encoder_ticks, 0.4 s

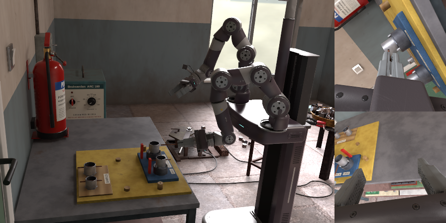R joints 32 -7 29 141 -56 -47 -152, 401 -242 232, 83 20 -52, 13 -98 -17, 94. L joints -19 36 55 109 7 -98 -131, 456 81 88, 96 -20 -20, 0 71 -71, 4. Torso joints 622. Base. Camera 920 1513 760, -25 -91 -33, -97 25 5
2413,1965,2373,3656,1414,1508,321,94,1829,2452,2671,3294,2133,930,556,4,622,0,0,2048

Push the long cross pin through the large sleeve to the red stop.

2413,1965,2373,3656,1414,1508,321,94,1836,2457,2663,3283,2127,939,549,0,622,0,0,2048
